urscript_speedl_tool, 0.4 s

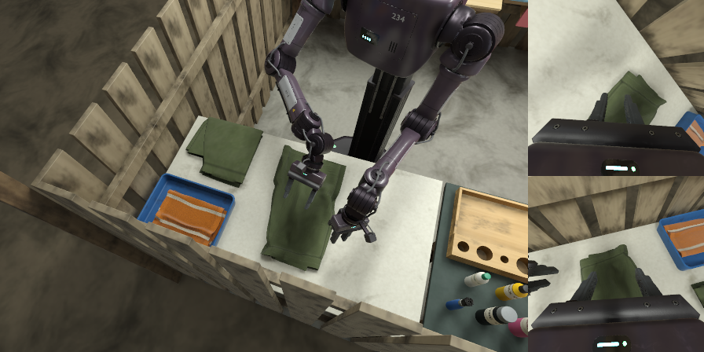R 16 1003 416, -37 73 -57, -85 -1 53, 69. L 148 1065 299, -23 94 -25, -92 -30 -26, 30. Base. Camera 1211, -8 89 45, 100 9 0

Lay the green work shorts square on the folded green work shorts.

speedl(in_tool([-0.103, 0.156, 0.037, -0.60, -0.50, 1.82]), a=5) # right
rq_move(94) # right
speedl(in_tool([0.000, 0.000, 0.000, 0.00, 0.00, 0.00]), a=5) # left
rq_move(186) # left
set_base([0.000, 0.000, 0.000])
